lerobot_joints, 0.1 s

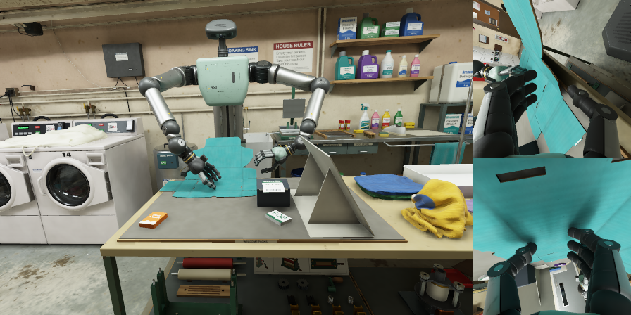R joints 79 20 -128 69 -18 32 -24, 551 -23 857, -14 61 -78, -99 0 17, 50, tips 0 -35 145, 23 33 146, 0 33 146, -23 33 146. L joints 58 64 -105 92 -19 40 48, 416 198 889, -1 -87 -49, -30 48 -83, 50, tips 0 35 145, 23 -33 146, 0 -33 146, -23 -33 147. Torso joints 858. Base. Camera 1567 146 1222, -97 -6 -24, -5 100 -4
{"right_j1.pos": 79.4, "right_j2.pos": 20.4, "right_j3.pos": -128.0, "right_j4.pos": 68.7, "right_j5.pos": -18.3, "right_j6.pos": 32.3, "right_j7.pos": -23.7, "right_grip.pos": 40, "right_thumb_x.pos": 0.0, "right_thumb_y.pos": -34.9, "right_thumb_z.pos": 145.1, "right_index_x.pos": 23.0, "right_index_y.pos": 33.3, "right_index_z.pos": 146.3, "right_middle_x.pos": 0.0, "right_middle_y.pos": 32.9, "right_middle_z.pos": 146.4, "right_ring_x.pos": -23.0, "right_ring_y.pos": 32.9, "right_ring_z.pos": 146.4, "left_j1.pos": 57.7, "left_j2.pos": 63.6, "left_j3.pos": -105.3, "left_j4.pos": 92.2, "left_j5.pos": -18.6, "left_j6.pos": 39.5, "left_j7.pos": 47.7, "left_grip.pos": 40, "left_thumb_x.pos": 0.0, "left_thumb_y.pos": 34.5, "left_thumb_z.pos": 144.6, "left_index_x.pos": 23.0, "left_index_y.pos": -32.8, "left_index_z.pos": 146.2, "left_middle_x.pos": 0.0, "left_middle_y.pos": -33.3, "left_middle_z.pos": 146.3, "left_ring_x.pos": -23.0, "left_ring_y.pos": -32.5, "left_ring_z.pos": 146.5, "t1.pos": 858.5, "forward.pos": 0.0, "left.pos": 0.0, "turn_left.pos": 0.0}

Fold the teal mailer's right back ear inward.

{"right_j1.pos": 78.3, "right_j2.pos": 20.7, "right_j3.pos": -128.0, "right_j4.pos": 68.8, "right_j5.pos": -17.1, "right_j6.pos": 30.6, "right_j7.pos": -24.6, "right_grip.pos": 40, "right_thumb_x.pos": 0.0, "right_thumb_y.pos": -34.6, "right_thumb_z.pos": 144.8, "right_index_x.pos": 23.0, "right_index_y.pos": 27.5, "right_index_z.pos": 147.6, "right_middle_x.pos": 0.0, "right_middle_y.pos": 33.1, "right_middle_z.pos": 146.7, "right_ring_x.pos": -23.0, "right_ring_y.pos": 33.1, "right_ring_z.pos": 146.7, "left_j1.pos": 56.4, "left_j2.pos": 61.7, "left_j3.pos": -104.1, "left_j4.pos": 94.1, "left_j5.pos": -17.9, "left_j6.pos": 35.9, "left_j7.pos": 49.2, "left_grip.pos": 39, "left_thumb_x.pos": 0.0, "left_thumb_y.pos": 34.8, "left_thumb_z.pos": 144.6, "left_index_x.pos": 23.0, "left_index_y.pos": -32.8, "left_index_z.pos": 146.1, "left_middle_x.pos": 0.0, "left_middle_y.pos": -33.4, "left_middle_z.pos": 146.2, "left_ring_x.pos": -23.0, "left_ring_y.pos": -32.3, "left_ring_z.pos": 146.5, "t1.pos": 857.7, "forward.pos": -0.1, "left.pos": 0.0, "turn_left.pos": 0.0}
